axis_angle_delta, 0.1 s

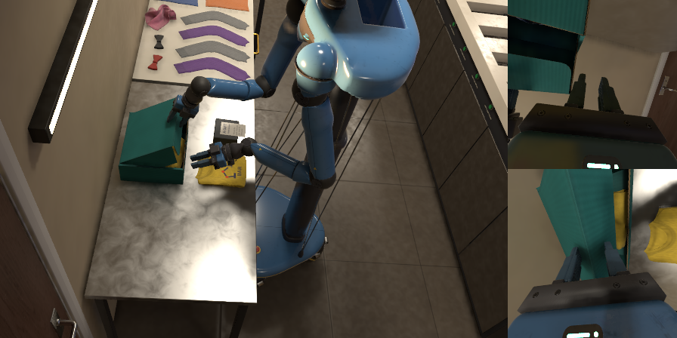R 519 -19 225, 42 0 -91, -91 0 -42, 44. L 430 159 190, 93 16 -34, -17 99 0, 26. Base. Camera 388 1305 1653, -11 -61 -79, -99 0 13

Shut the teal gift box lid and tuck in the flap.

right position: -0.1 0.0 -0.2; rotation: 0.09 -1.00 0.00 0.5; gripper: 4.2
left position: 0.0 0.0 0.0
base: 0.0 0.0 0.0
